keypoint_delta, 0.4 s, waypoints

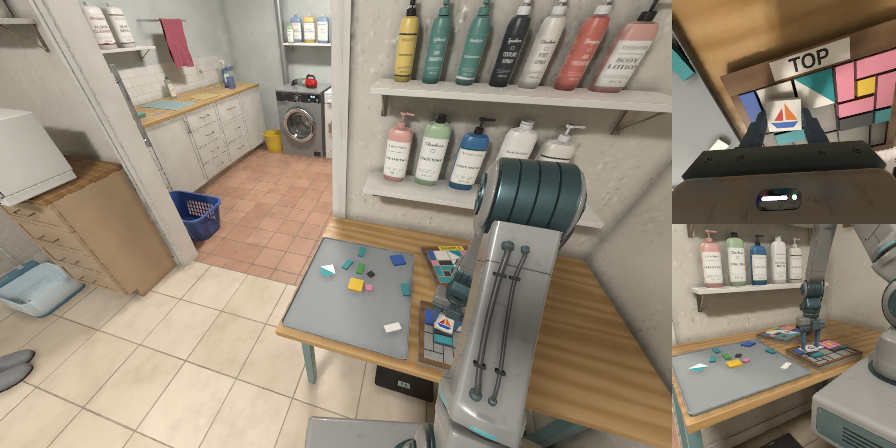R 330 705 414, 0 100 0, 89 0 -46, 49. Base. Camera 749, 0 62 78, 100 0 0

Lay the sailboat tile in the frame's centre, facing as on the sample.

R524484470502500491499500509 B500500500
